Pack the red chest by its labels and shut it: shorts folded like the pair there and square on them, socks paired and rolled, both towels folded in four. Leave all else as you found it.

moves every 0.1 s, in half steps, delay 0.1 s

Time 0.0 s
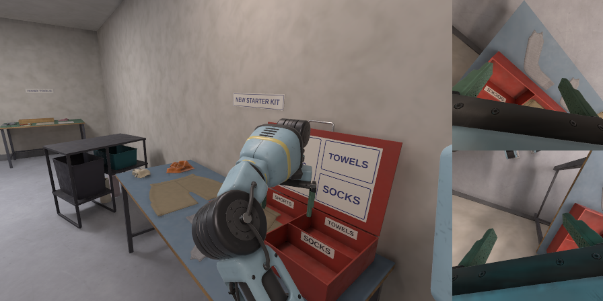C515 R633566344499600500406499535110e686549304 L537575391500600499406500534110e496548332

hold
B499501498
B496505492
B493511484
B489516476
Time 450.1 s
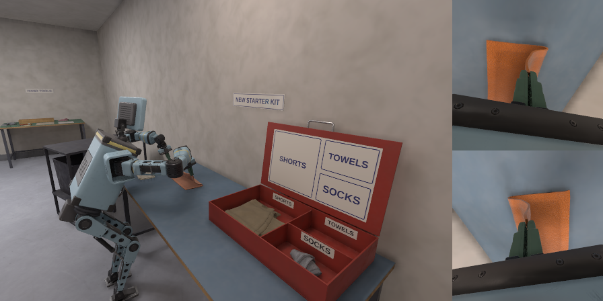C515 R433654657524593527423535446002e422608566 L369654748534593513577465554003e278601766

R471524481508500488500 L472524480508500488500
R482516487 L482514487
L493504496503500497500
R500500500
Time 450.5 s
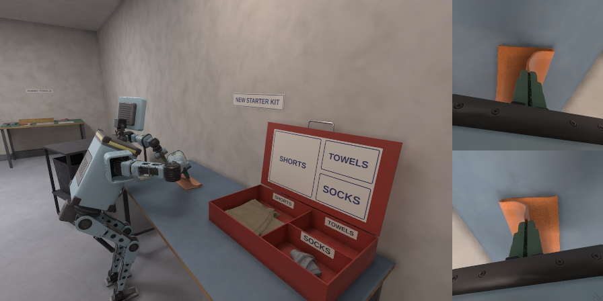C515 R428659653531590532426543448002e420611560 L364659744540590517574457552003e272604767

Re500492503 L501502501
R500500500501500499500
hold
R500500500
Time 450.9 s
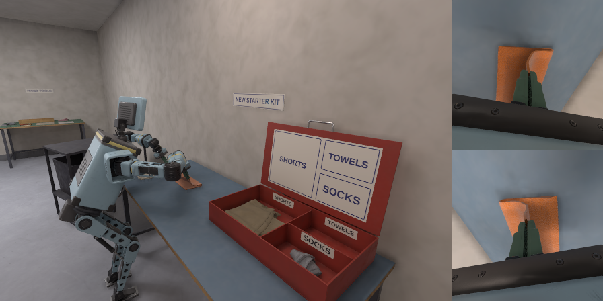C515 R428659653531590532426544448002e420610560 L364659744541589518573456552003e272604767

hold
R500500500 L500500500
R497510497503500497500 L497508497503500497500
R494518495504500496500 L491518495503500494500
R493522493504500493500 L490522493504500493500e487508502
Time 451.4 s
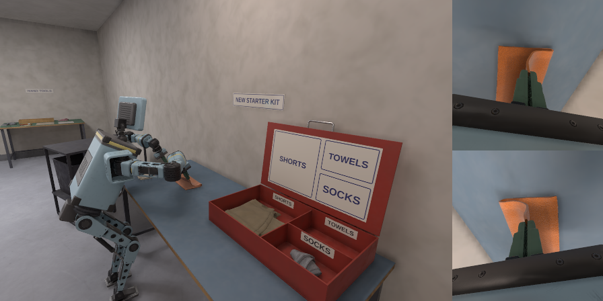C515 R427660653531589533427545449002e420611559 L363660744541589519573455551003e271604767

R491524495504500493500 L491522495504500493500e492508500
R490524493505500494500 L491522495505500494500e490510502
R493520493505498494500 L491522495505500494500
R493524493504498493500 L491526495504500493500
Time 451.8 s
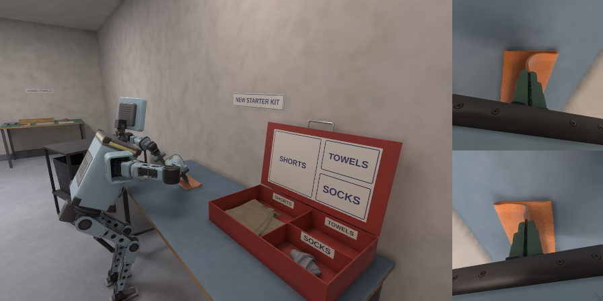C515 R425665651536586535429550450002e419614557 L361665742546586522571450550003e269606768

R493528493504500493500 L491528495504500493500
R491528495505500494500 L491526495504500496500
R491528495504500496500 L491528495504500496500
R493530496503502494500 L493530496504498496500
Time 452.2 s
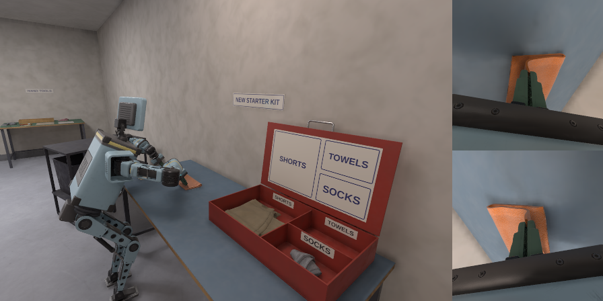C515 R424671650539583539432555452002e418617554 L359671741549584524569446548003e268610768

R496530496500502494500 L494530497506498497500
R499520499 L499520499
hold
R500500500501500499500
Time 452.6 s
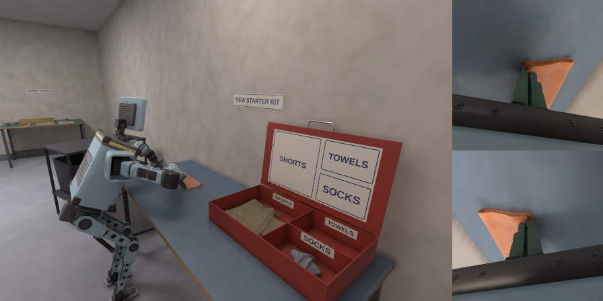C515 R423676649542582539433557452002e418620554 L358676740551582527567443547003e268614768

hold
hold
R503498503500500500510 L503498503500500500510
R506496503500500500515 L504496504500500500515
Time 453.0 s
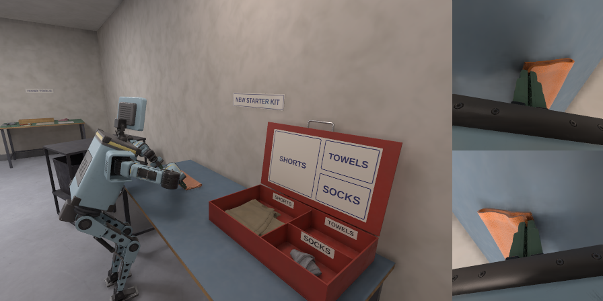C515 R423676649543582539433558453002e418621554 L358676740551582527567443547003e268614768

R506496503 L506496503
R504496504500500500508 L506496503500500500509
R506496505 L506494503
R504494504499500501504 L503494503500500500503
